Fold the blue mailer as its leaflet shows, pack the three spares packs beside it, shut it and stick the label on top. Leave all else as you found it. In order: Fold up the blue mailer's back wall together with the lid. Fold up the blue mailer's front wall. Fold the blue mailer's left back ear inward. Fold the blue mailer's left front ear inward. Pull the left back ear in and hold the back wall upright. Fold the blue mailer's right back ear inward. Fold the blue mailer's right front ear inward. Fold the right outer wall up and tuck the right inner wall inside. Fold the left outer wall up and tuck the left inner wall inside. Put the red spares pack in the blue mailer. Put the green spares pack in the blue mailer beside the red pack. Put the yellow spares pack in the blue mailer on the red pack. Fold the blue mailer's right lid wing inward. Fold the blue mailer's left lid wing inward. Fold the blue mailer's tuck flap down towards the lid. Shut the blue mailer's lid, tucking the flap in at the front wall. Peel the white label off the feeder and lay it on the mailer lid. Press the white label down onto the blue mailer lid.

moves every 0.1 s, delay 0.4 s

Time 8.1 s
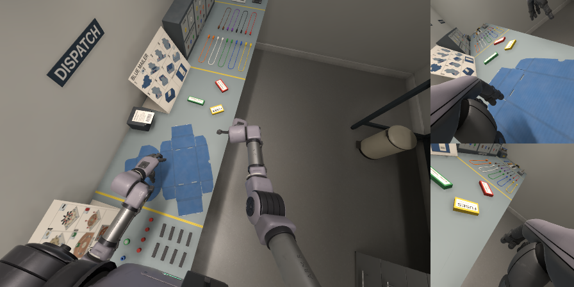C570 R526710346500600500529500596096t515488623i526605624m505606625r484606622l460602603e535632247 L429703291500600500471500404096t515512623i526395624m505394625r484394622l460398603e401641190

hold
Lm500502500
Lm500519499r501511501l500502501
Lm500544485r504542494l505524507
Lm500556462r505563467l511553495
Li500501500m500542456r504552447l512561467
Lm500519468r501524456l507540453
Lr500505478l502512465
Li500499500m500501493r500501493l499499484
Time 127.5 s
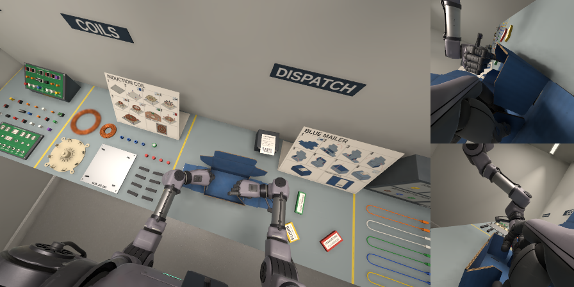C568 R528717269443582503420444520029t516516608i524576609m505544574r489540566l473538559e551652201 L491723292534583544407522530000t515458623i521447625m505445624r488457556l472460551e439652210

R521491492502512498500
R527492497499503494500
R533494501496494490500
R536496504494490488500
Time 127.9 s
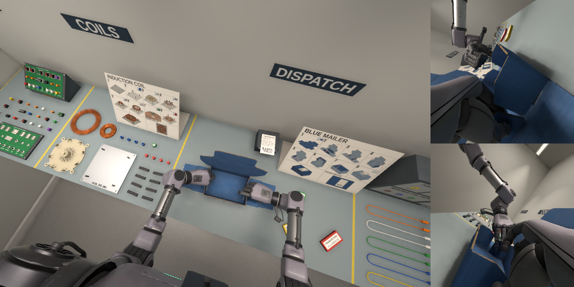C568 R539714268447581523425442532029t516516608i524576609m505544574r489540566l473538559e559652186 L491723292534583544407522530000t515458623i521447625m505445624r488457556l472460551e439652210

R537499502493490487500
R537505499493492486500
R537513496493494485500
R537520492494497484500
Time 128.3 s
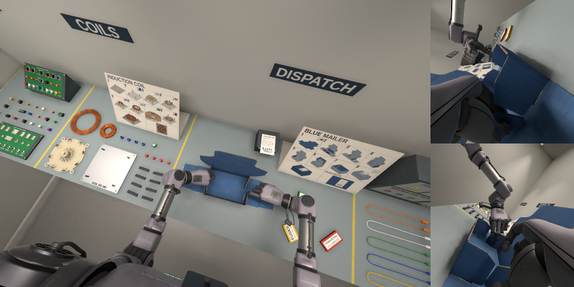C568 R552712267456588518417453531029t516516608i524576609m505544574r489540566l473538559e567650186 L491723292534583544407522530000t515458623i521447625m505445624r488457556l472460551e439652210

R536523491495499484500
R522515493497500489500
R508506497
R500501499
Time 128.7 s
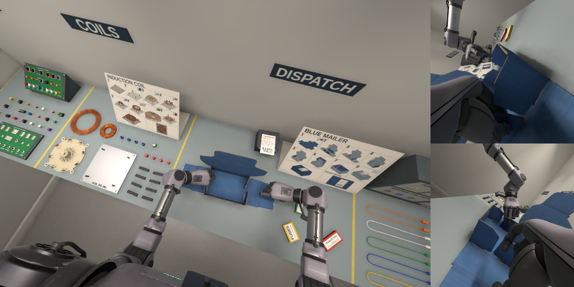C568 R569717266475597506407474527029t516516608i524576609m505544574r489540566l473538559e572649192 L491723292534583544407522530000t515458623i521447625m505445624r488457556l472460551e439652210

Lt507473487m500518489
R499502500
R500513500
R500524501
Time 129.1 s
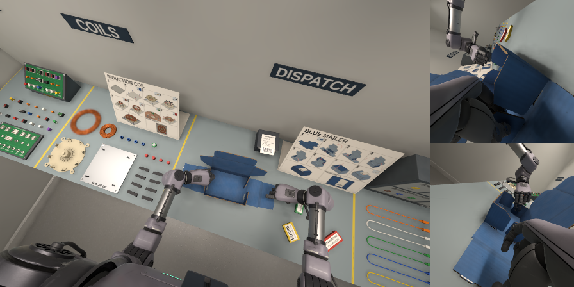C568 R575721264485599504405484527029t516516608i524576609m505544574r489540566l473538559e572649193 L491723292534583544407522530000t515458623i521447625m505445624r488457556l472460551e439652210

R500526501
R498522501500499500500
R495512501
R491504501
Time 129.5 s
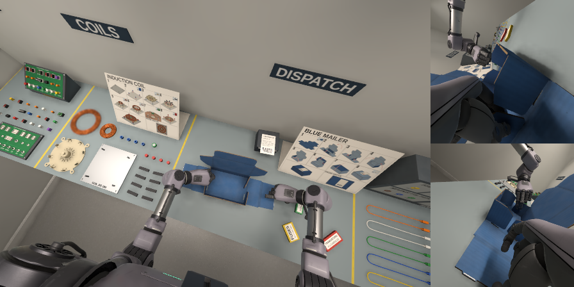C568 R575726264484599504405484527029t516516608i524576609m505544574r489540566l473538559e571649196 L491723292534583544407522530000t514458623i521447625m505445624r488457556l472460551e439652210

R487503501
R486503502t499501500
R490503501
hold
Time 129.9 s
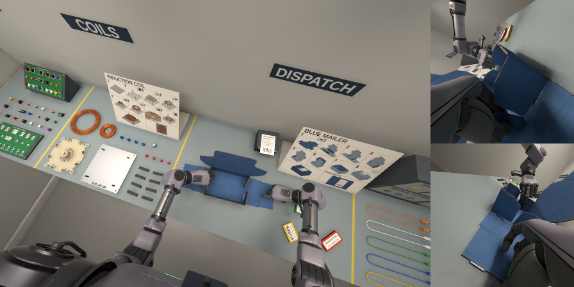C568 R574732265485599503405485527030t516515608i524576609m505544574r489540566l473538559e570649200 L491724292534583544407522530000t514458623i521447625m505446624r488457556l472460551e438652210

Rt499502500
Rt499503500
hold
R493499500
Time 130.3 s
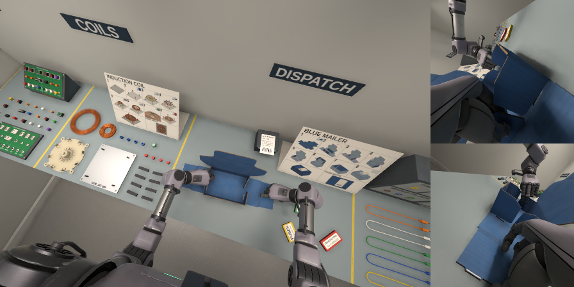C568 R572732266486599503405486527031t516514608i524576609m505544574r489540566l473538559e568650200 L491723292534583544407522530000t514458623i521447625m505446624r488457556l472460551e438652210

R493495500t498504500
R493487501
R493480502
R488472503t500506498
R484467504500500502500t500507497
R479465505500500503500t500507497
R477468506501500504500t500506498
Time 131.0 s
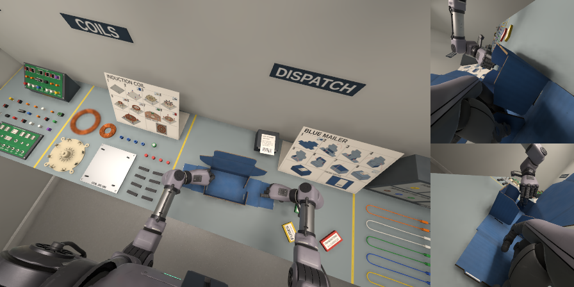C568 R572728266486599503405485527032t515513610i524576609m505544574r489540566l473538559e568650197 L491723292534583544407522530000t514458623i521447625m505446624r488457556l472460551e438652210

R475471506502500506500t500501500
R474475505502500509500t500497501
R471479506502500510500
R469483507503500511500
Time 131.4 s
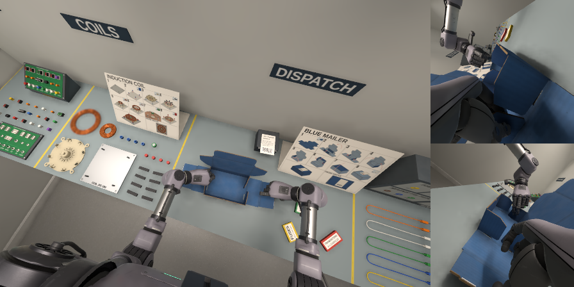C568 R564713268483598504405482527026t515519607i524576609m505544574r489540566l473538559e565651192 L491723292534583544407522530000t514458623i521447625m505446624r488457556l472460551e439652210

R468488507503500512500
R467491508503500513500t501499500
R466497508503500513500
R465502508504500515500
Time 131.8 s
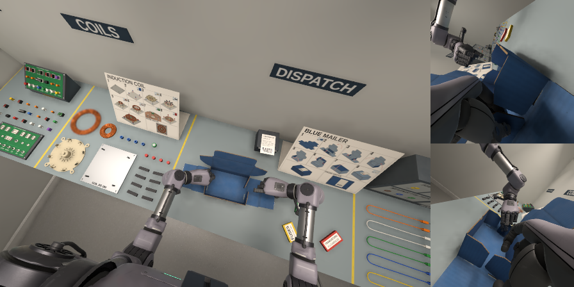C568 R553704271472596507408471526028t515517608i524576609m505544574r489540566l473538559e561652191 L491723292534583544407522530000t514458623i521447625m505446624r488457556l472460551e439652210

R467508507505501515500
R474509505505501515500
R496492500503500512500
R522473495502500508500
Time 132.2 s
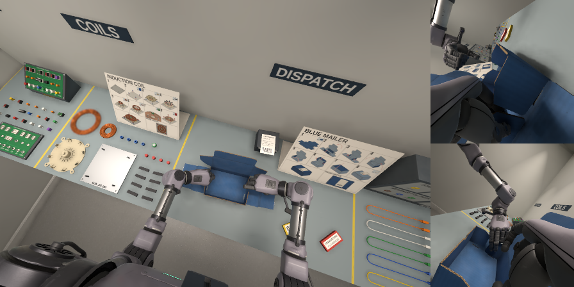C568 R536701275452587512417450524029t516516608i524576609m505544574r489540566l473538559e554653193 L491723292534583544407522530000t514458623i521447625m505446624r488457556l472460551e439652210

R540469490501500504500
R547477486501501504500
R550489484501504504500
R552500481501507503500
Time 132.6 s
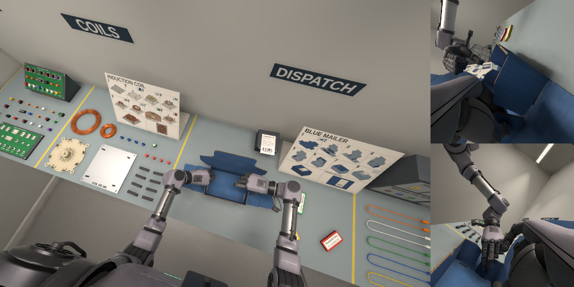C568 R531699276438577516426436522029t516516608i524576609m505544574r489540566l473538559e558652193 L491723292534583544407522530000t514458623i521447625m505446624r488457556l472460551e439652210

R551508479501509503500
R552512478501509503500
R552513479501509503500
R547512481501509502500
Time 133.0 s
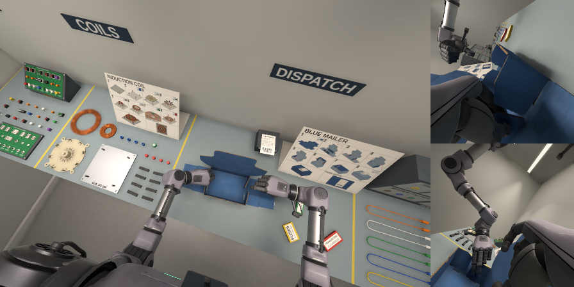C568 R551691271435573520430432523029t516516608i524576609m505544574r489540566l473538559e578646185 L491723292534583544407522530000t514458623i521447625m505446624r488457556l472460551e439652210

R530508487501506501500
R511504495
R500501500 Lt508473487m500517490
hold
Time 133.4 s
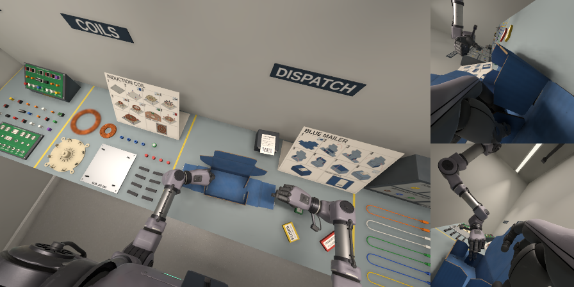C568 R573696263435570530437429531029t516516608i524576609m505544574r489540566l473538559e591639181 L491723292534583544407522530000t514458623i521447625m505446624r488457556l472460551e439652210

R496501498499501500500
R481505491497503498500
R463510484494505496500
R453512479493506495500
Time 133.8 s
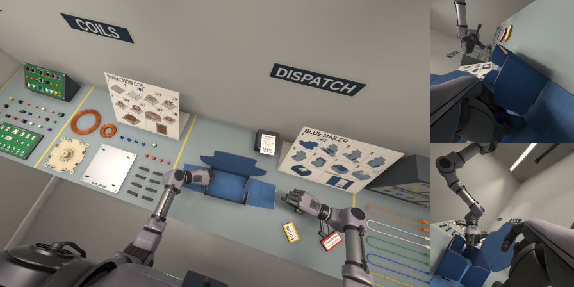C568 R578697261436570533439428533029t516516608i524576609m505544574r489540566l473538559e592638181 L491723292534583544407522530000t515458623i521447625m505446624r488457556l472460551e439652210

R454511480493507495500
R455511481493507496500
R454512483493506496500
R453512489495505496500
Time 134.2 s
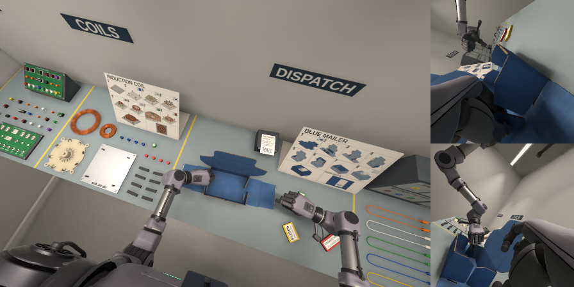C568 R568700256441574532438433540029t516516608i524576609m505544574r489540566l473538559e586639169 L491723292534583544407522530000t515458623i521447625m505446624r488457556l472460551e439652210

R454512497496504497500
R454514505
R455514510
R457514514
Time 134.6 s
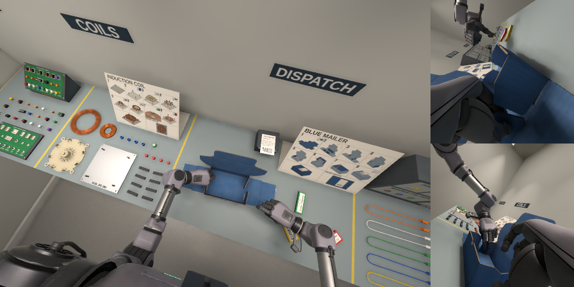C568 R548705249449581529438442552029t516516608i524576609m505544574r489540566l473538559e569641156 L491723292534583544407522530000t515458623i521447625m505446624r488457556l472460551e439652210

R461513516
R474510518
R487506520
R498502519
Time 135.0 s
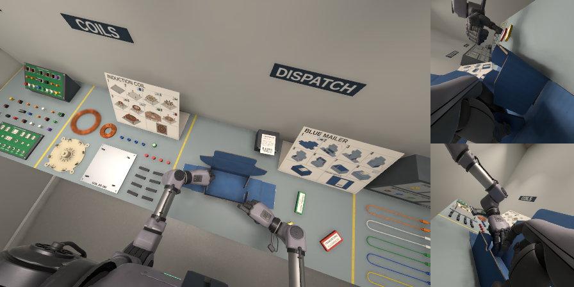C568 R529711251451582528438444555029t516516608i524576609m505544574r489540566l473538559e547647161 L491723292534583544407522530000t515458623i521447625m505446624r488457556l472460551e439652210

R502499516
R503498508
hold
L499504499498500500500
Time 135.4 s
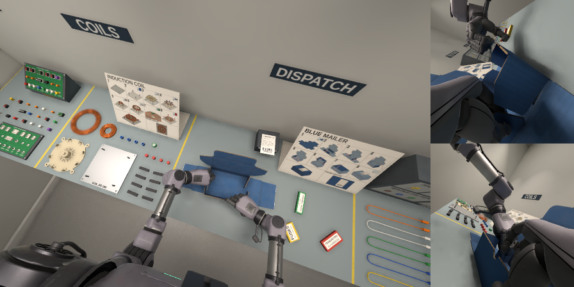C568 R520715259451582528438444555029t516516608i524576609m505544574r489540566l473538559e539650169 L492723292534583544407522530000t515458623i521447625m505446624r488457556l472460551e439652210

R499500498 L499503499497500500500
R498501492 L499501500497500501500
R496502486 L498500500497500501500
R497502488 L499500500
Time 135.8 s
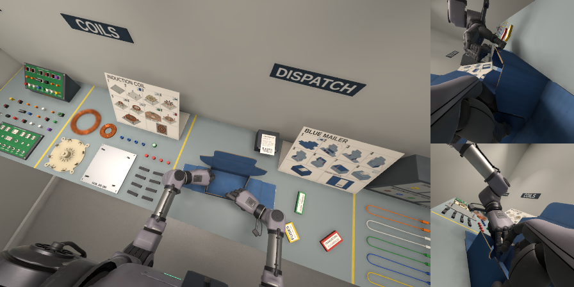C568 R520715263451582528438444555029t516516608i524576609m505544574r489540566l473538559e539650171 L491723292534583544407522530000t515458623i521447625m505446624r488457556l472460551e439652210

L499500500
hold
hold
hold
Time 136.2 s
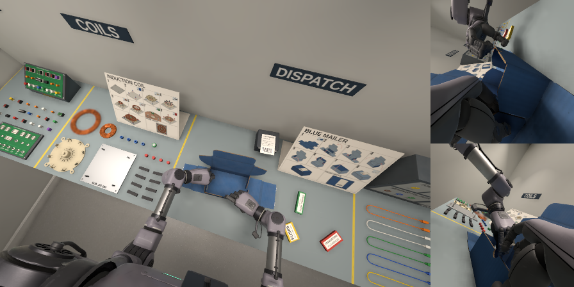C568 R519715259451582528438444555029t516516608i524576609m505544574r489540566l473538559e538649168 L491723292533585541407522529000t515458624i521447625m505446624r488457556l472460551e439652211

R518492492
R537485485500499500500
R549487485500497498500
R548493492500494498500
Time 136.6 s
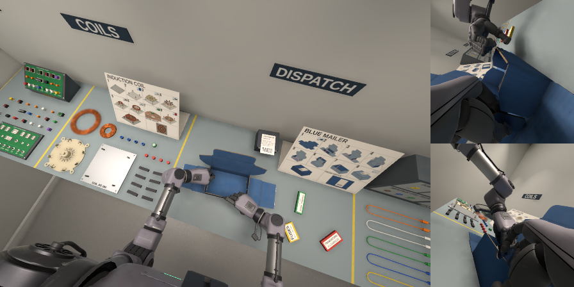C568 R519715259451582528438444555029t516516608i524576609m505544574r489540566l473538559e538649168 L491723292533585541407522529000t515458624i521447625m505446624r488457556l472460551e439652211

R548500500500491497500
R551506504500489496500
R551509507501489496500
R549509507501489496500
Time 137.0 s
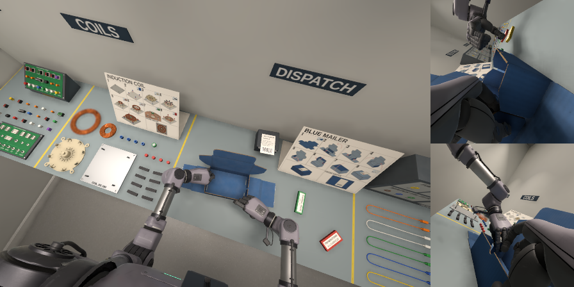C569 R537709252451583526435445553029t516516608i524576609m505544574r489540566l473538559e556646161 L491722291533585541407522530000t515458624i521447625m505446624r488457556l472460551e438651210

R547511509500489495500
R541513512500489495500
R532517518500490495500 L499503499t506472487m500516491
R524520522500491496500 L500505499501500500500
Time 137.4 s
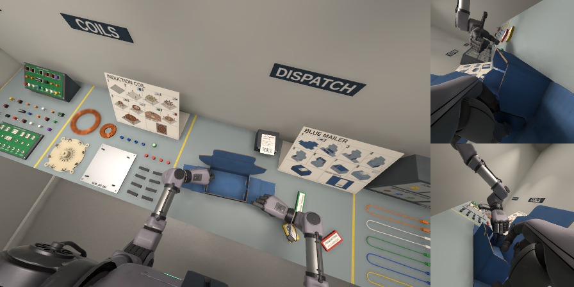C568 R556713255452586520425448542029t516516608i524576609m505544574r489540566l473538559e575646175 L491723292533585541407522529000t515458624i521447625m505446624r488457556l472460551e439652211

R516522522500493497500 L500505499502500499500
R513523519500494497500 L501507498502500499500
R506521511
R499519503499498498500
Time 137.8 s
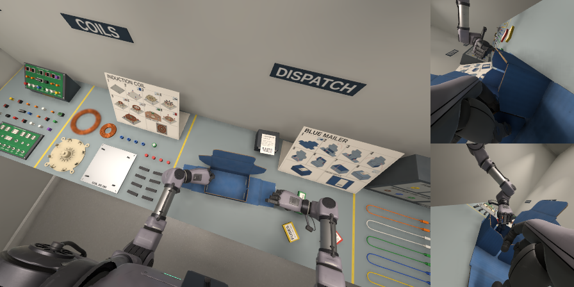C568 R573719261455588514417453530029t516516608i524576609m505544574r489540566l473538559e580646196 L491723292533585541407522529000t515458624i521447625m505446624r488457556l472460551e439652210

R494512499 Lt505470484i499516493m500514493
R491506500499500499500
R486505499t497498500
R485505499t497500500
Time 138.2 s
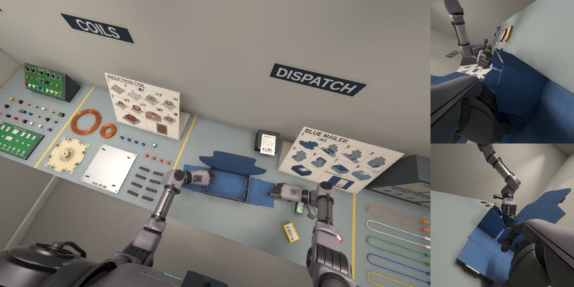C568 R576728268456589511414455523029t516516608i524576609m505544574r489540566l473538559e581641218 L491724292534583544407522530000t515458624i521447625m505446624r488457556l472460551e439652210

R486505499t497501500
Rt497502499
Rt497503499
hold
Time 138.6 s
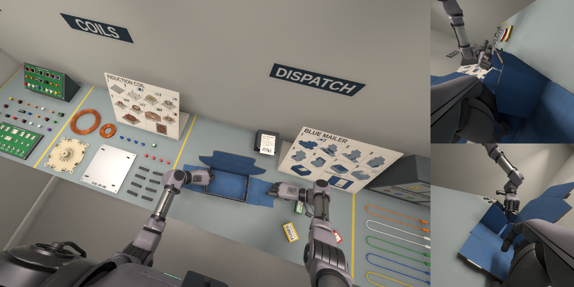C568 R576729269460591510412459524031t517514609i524576609m505544574r489540566l473538559e579644214 L492724291534583544407522530000t514457623i521446625m505446624r488457556l472460551e438652210

Rt498503499
R492504498t498503499
R492503499501499505500t499503499
R492502500
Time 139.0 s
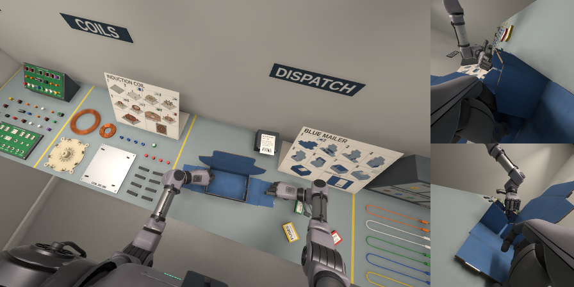C568 R574729269461592510412460524031t515514609i524576609m505544574r489540566l473538559e578644213 L491724291534583544407522530000t514457623i521446625m505446625r488457556l472460551e438652210

R492501501
R492496501500499504500t499503499
R494490500
R495483499t500503499
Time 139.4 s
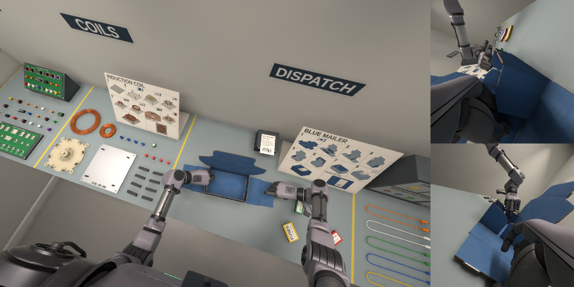C568 R574729270460591510412459524030t515515609i524576609m505544574r489540566l473538559e578644214 L491724291534583544407522530000t514457623i521446625m505446625r488457556l472460551e438652210

R493480500
R492478500t501502499
R490476501t501502500
R487475501501500502500t501501500
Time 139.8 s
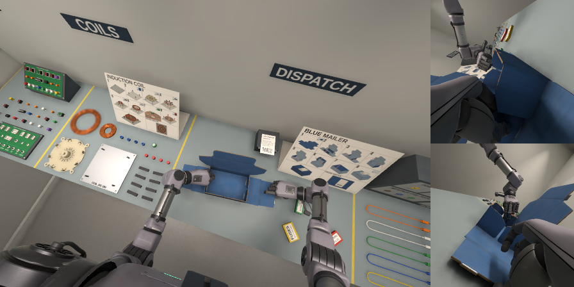C568 R572724270458590509412457523029t514517608i524576609m505544574r489540566l473538559e578645211 L491723291534583544407522530000t514457623i521445626m505445625r488457556l472460551e438652210

R486476501501500503500
R491486500
Rt501500501
R499500499
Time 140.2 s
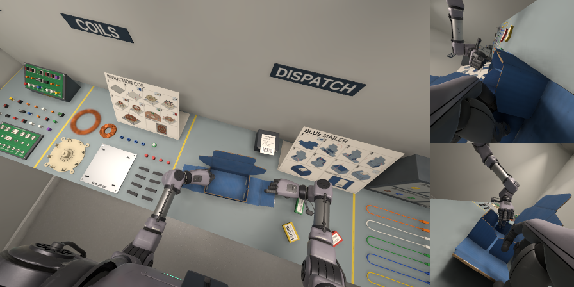C568 R569715271457590510413456522028t515517608i524576609m505544574r489540566l473538559e577647202 L491723292534583544407522530000t514457623i521445626m505445625r488457556l472460551e438652210

hold
R499499499500500501500
R494492500501500505500
R489484502502500509500t501501500
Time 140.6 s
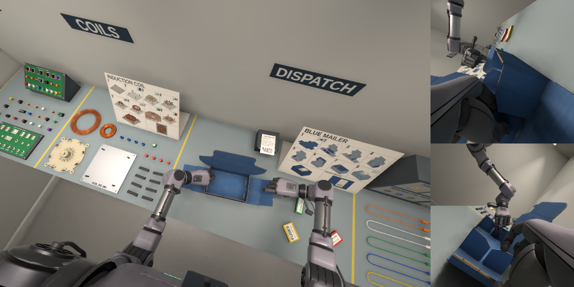C568 R567711271456589510414455522029t515516608i524576609m505544574r489540566l473538559e576647199 L491724291534583544407522530000t514457623i521445626m505445625r488457556l472460551e438652210

R483479503503500511500
R480478504503500512500
R475478505503500511500
R473480506502501510500
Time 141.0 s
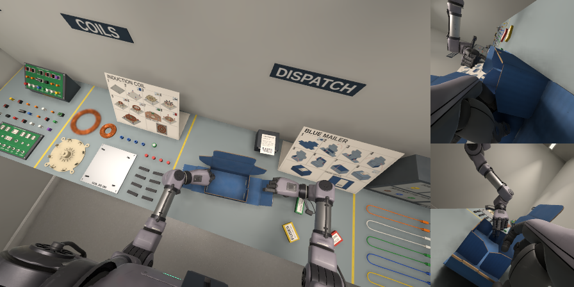C568 R564707272450586511417449521029t515516609i524576609m505544574r489540566l473538559e577647199 L491724291534583544407522530000t514457623i521445626m505445625r488457556l472460551e438652210

R471484506502501508500 L499504500498500501500
R470488507501500506500 L499502500497500501500
R467491507501500504500 L499500501496500501500
R469495506501500503500 L499499501496500501500
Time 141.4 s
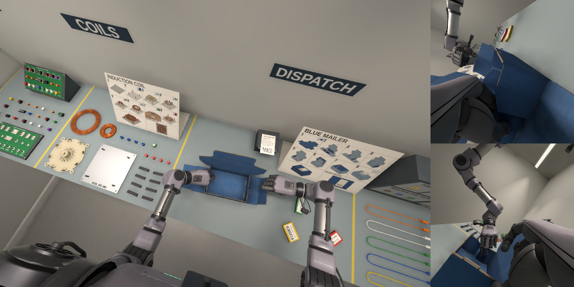C568 R554697274437577515426436519029t516516609i524576609m505544574r489540566l473538559e575648196 L491724292534583544407522530000t514457623i521445626m505445625r488457556l472460551e438652210

R472498505t499500500 L499499501
R476500506 Lm500516491
R480502504
R485502503
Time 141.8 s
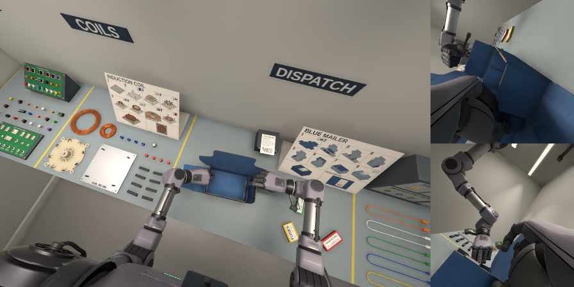C568 R541693277433572516430431518029t516516608i524576609m505544574r489540566l473538559e566650196 L491723292533586540407523529000t514457623i521445626m505445625r488457556l472460551e439652211

R492502501
R497501500
hold
hold
